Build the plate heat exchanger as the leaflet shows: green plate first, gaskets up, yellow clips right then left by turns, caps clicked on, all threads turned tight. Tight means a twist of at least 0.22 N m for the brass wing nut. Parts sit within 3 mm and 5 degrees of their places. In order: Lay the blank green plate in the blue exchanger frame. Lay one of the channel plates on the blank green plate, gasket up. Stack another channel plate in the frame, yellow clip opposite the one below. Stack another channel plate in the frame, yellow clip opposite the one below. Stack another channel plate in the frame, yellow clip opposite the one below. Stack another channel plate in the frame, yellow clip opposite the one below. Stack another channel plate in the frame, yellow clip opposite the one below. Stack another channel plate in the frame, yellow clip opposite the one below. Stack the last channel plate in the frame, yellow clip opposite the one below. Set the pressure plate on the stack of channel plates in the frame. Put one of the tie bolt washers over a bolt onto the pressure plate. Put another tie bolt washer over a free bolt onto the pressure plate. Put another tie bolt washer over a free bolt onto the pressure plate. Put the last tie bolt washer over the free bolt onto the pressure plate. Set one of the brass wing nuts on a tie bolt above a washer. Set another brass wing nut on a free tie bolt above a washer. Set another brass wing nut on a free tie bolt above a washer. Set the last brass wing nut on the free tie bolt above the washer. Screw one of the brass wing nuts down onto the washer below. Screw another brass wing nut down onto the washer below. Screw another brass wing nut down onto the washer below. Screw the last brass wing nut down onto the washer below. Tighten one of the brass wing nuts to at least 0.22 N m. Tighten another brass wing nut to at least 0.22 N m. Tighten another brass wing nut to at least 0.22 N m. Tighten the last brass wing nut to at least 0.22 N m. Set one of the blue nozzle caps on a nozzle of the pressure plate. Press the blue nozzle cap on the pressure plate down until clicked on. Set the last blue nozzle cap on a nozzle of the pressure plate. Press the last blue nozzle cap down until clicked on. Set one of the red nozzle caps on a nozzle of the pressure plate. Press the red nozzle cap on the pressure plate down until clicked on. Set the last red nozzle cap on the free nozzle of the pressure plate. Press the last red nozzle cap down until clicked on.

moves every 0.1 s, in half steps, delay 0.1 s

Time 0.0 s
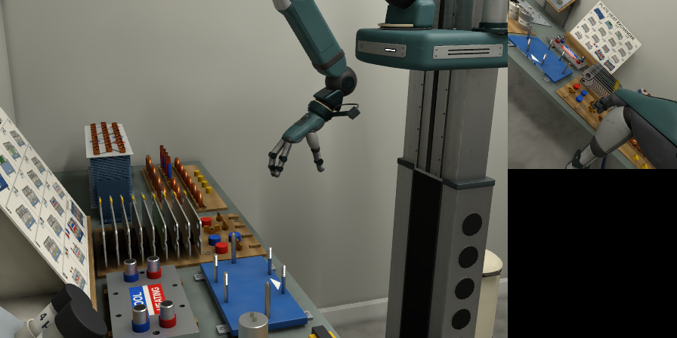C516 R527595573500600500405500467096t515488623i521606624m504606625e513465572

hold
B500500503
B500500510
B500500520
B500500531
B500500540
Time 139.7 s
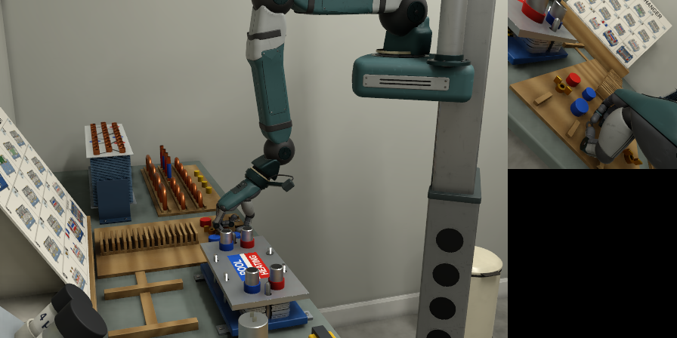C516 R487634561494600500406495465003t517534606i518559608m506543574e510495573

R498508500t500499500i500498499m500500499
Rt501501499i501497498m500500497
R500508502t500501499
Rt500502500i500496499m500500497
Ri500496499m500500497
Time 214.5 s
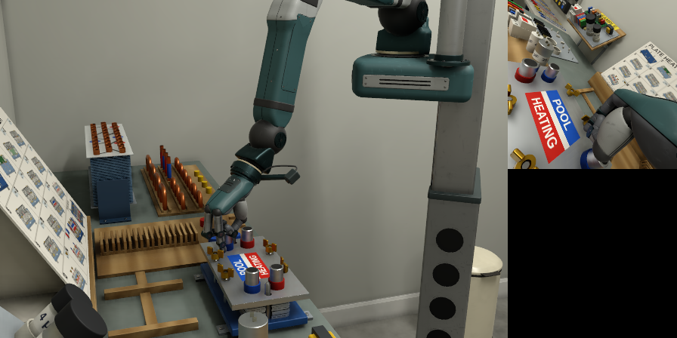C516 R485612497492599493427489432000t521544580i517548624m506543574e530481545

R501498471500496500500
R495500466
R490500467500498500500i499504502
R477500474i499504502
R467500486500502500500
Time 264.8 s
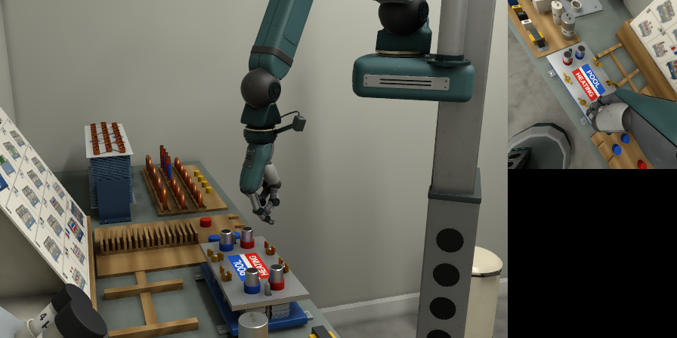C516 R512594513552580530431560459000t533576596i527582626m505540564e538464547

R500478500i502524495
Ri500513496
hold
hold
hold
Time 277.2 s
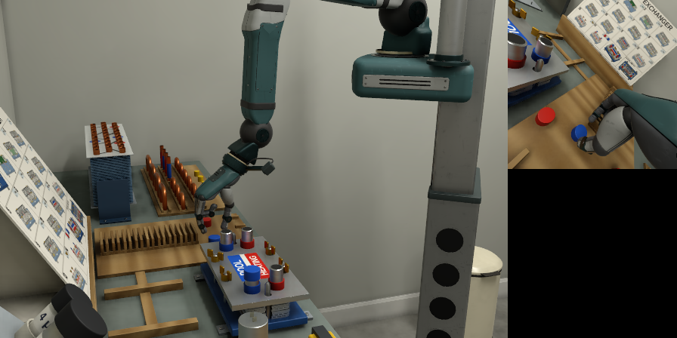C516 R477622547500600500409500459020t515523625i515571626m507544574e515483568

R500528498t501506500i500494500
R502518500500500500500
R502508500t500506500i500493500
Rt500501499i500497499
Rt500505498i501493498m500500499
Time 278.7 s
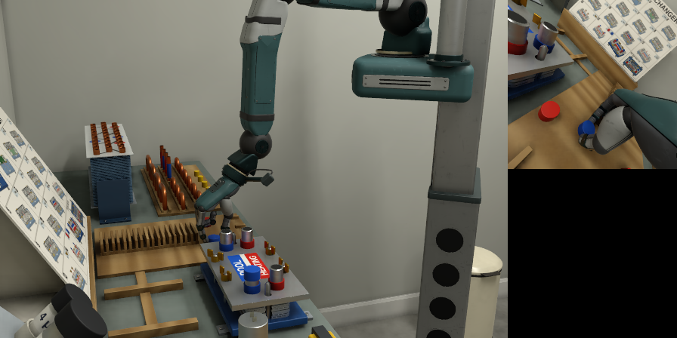C516 R476628547500600500408500460012t515528624i515565625m507544566e513488567

R500492500
R500478502
R502452491500498500500m500501498
R506426476500494500500
R511410451500488500500
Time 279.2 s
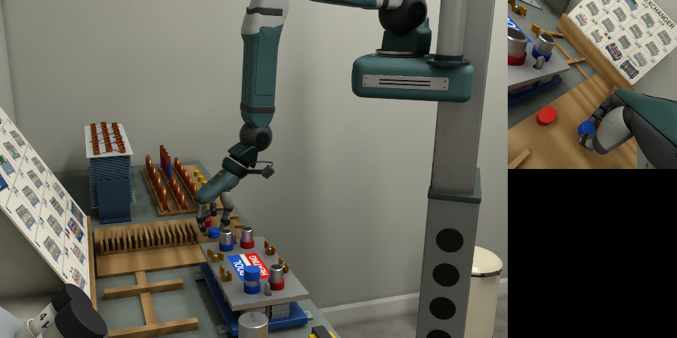C516 R477622546500600500409500459012t515528624i515565625m507544563e514484568

R518406425500484500500
R524418404500480500500
R528436391500478500500
R528460384500476500500
R529482386500478500500
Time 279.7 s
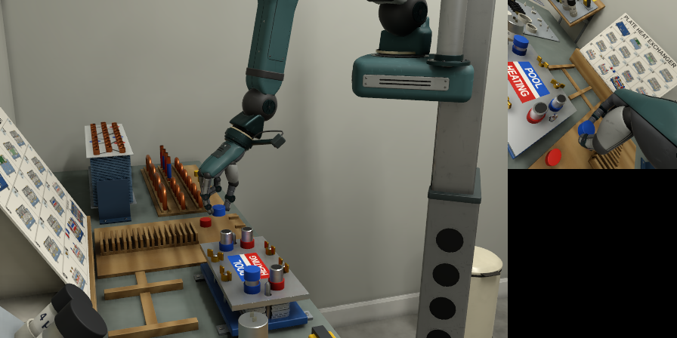C516 R482602525500600500417500445013t515528624i515565625m507545563e526466560

R525500410500482500500
R518512444500490500500
R509514472
hold
R503504495498500500500
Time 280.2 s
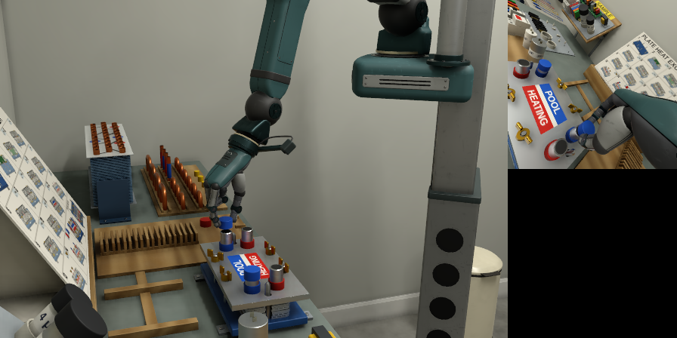C516 R485603509500600500423500436013t515528624i515565625m507545563e531468552

hold
R502500500
R500502500
R502506500498500502500
R502512500
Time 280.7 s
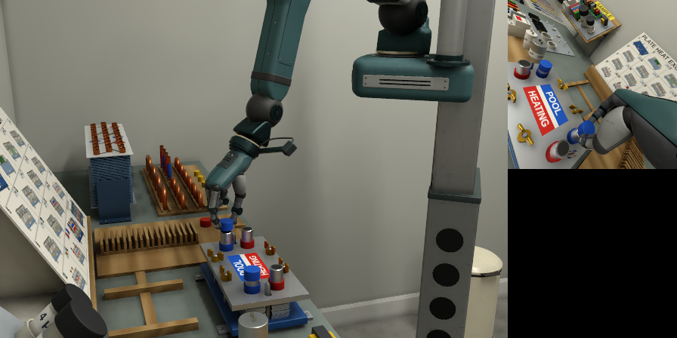C516 R486603508500600499423499436013t515528624i515565625m507545563e531469551

R502518500
R500518502
R500516502
R500512500t500505499i501494499
R500508500t501500500i500499500
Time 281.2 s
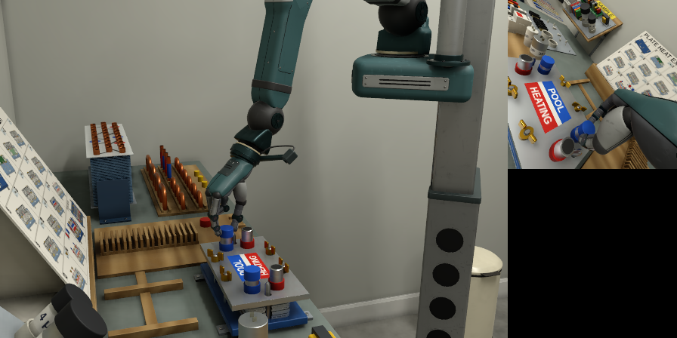C516 R486607508499600499423498436013t515528624i515565625m507545563e530472550

Rt500498500i500502500
Rt500496500i500504500
Rt500494500i500507500m500499503
Rm500499507
Rt500497500i500503500m500498507
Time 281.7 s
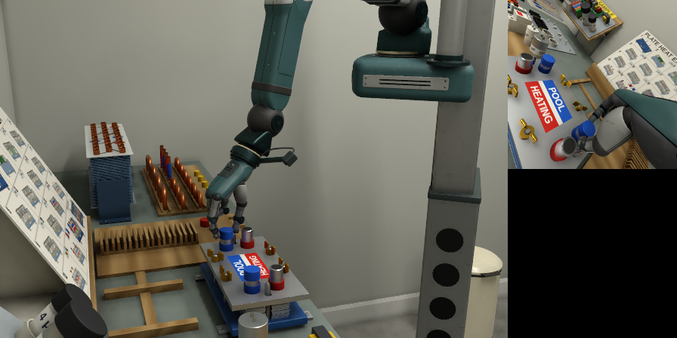C516 R486608508499600499423498436021t515522624i515571626m507544564e529473550

R500496500m499500506
R500482500m499500505
R495472497498500502500
R480474483495500505500
R471486475493500507500m500501502
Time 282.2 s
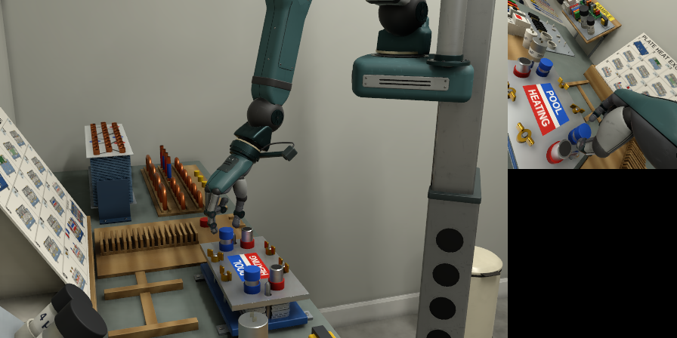C516 R485604508498600498423497436023t515520624i515573626m506543573e530471550

R476506480
R490522492498500502500
R498526498t500501500
R500532500
R498532500
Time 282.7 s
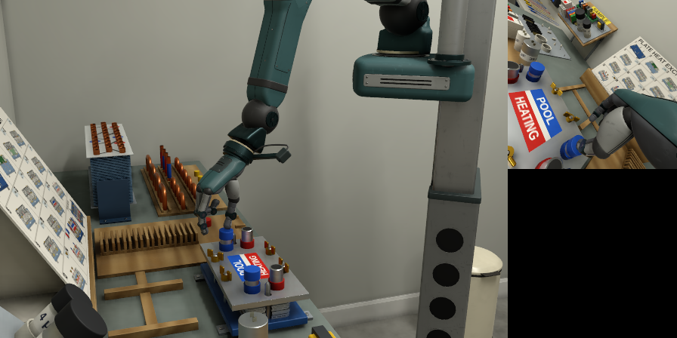C516 R481604504495600496423493436025t514519624i515573626m506544574e529473550

R500532500t501503501
hold
Rt502504501
R500524502t502501501i500498500
R501500504498500502500t502504500i501494499m500500499
R503480514500502500500t502508499i501490498m500500497
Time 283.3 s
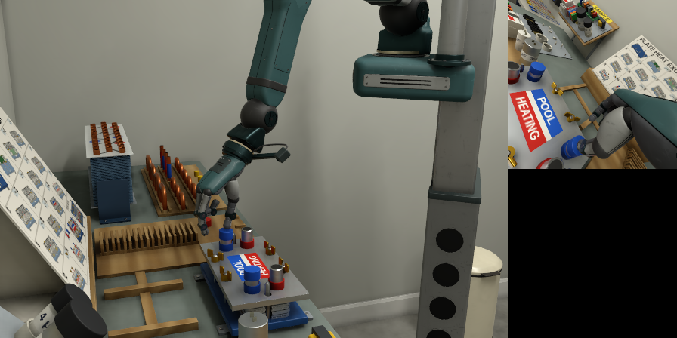C516 R481604504496600497423495436024t514520624i515573626m506544574e530473550

R508474541500506500500t502510499i501489498
R518480574502508500500t500499501i499503501m500500501
R523494599502512498500t500496501
R522514602503514495500
R520544590503512495500t500498500i500503500
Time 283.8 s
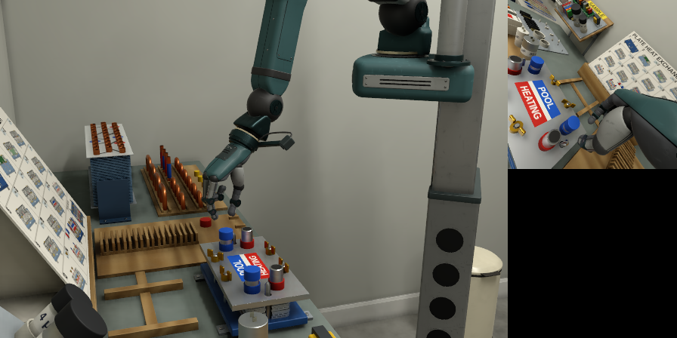C516 R485600517498600498420497440017t515524624i515568625m506544573e529466555

R516574570504510497500
R509586545
R502580522502504500500
R502560510
R501536504
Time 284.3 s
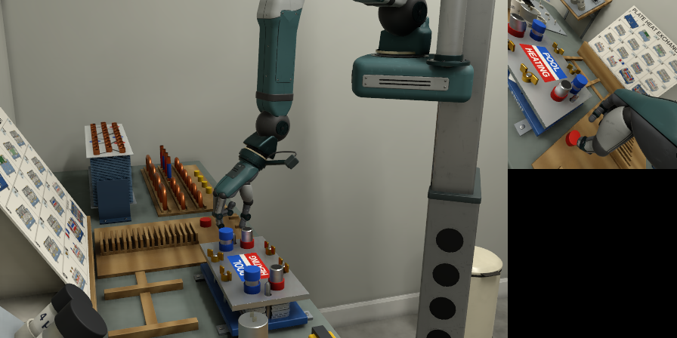C516 R488617532500600500416500446020t515523624i515571625m506544574e522477558

R500516502500500500500
hold
hold
R498510500
R498522500
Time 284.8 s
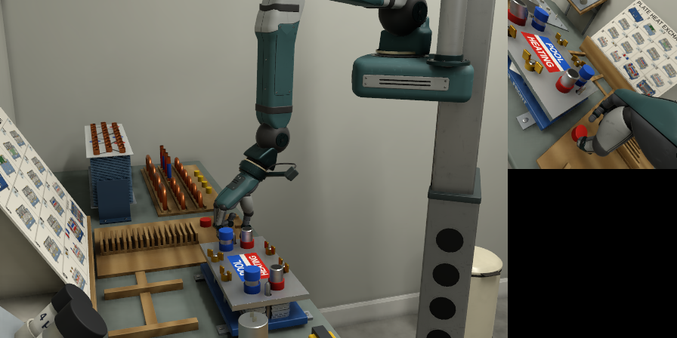C516 R488622532500600500415500447020t515523624i515571625m506544574e521482557

R498530500
R500528500t500506500i500495500
R500518500
R500508500i500495500
Rt500502500
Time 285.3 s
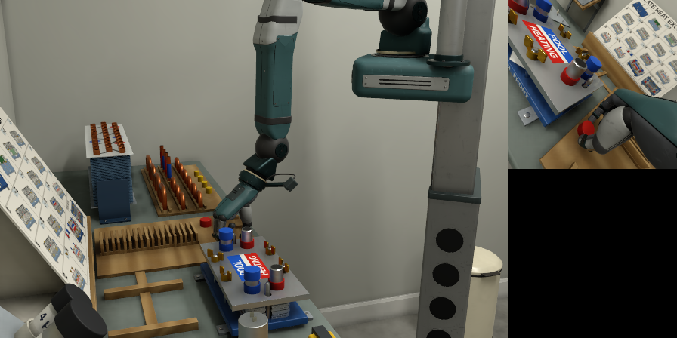C516 R488628532500600500415500447014t515527625i515568626m506544574e519487556

Rt500503499i500496499
Rt501508498i501492498m500500497
Rt500511497i501489497
R500498500m500500497
R500484500t500511497i501489497m500500497
R502464500m500500497
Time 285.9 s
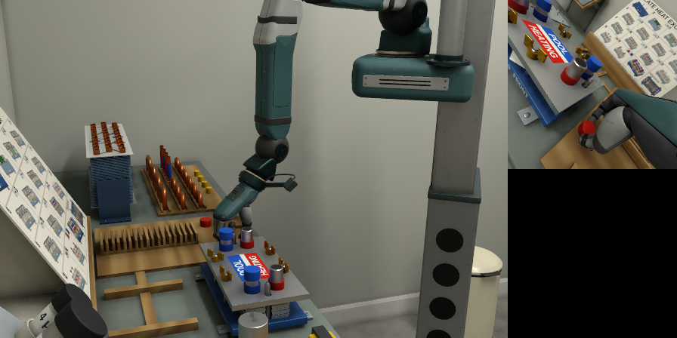C516 R488628532500600500415500447012t515528624i515566625m506544571e519488556

R502430491500498500500m500500497
R506402480500496500500m500500497
R514390457500490500500
R525400432500484500500m500500497
R536434401500478500500
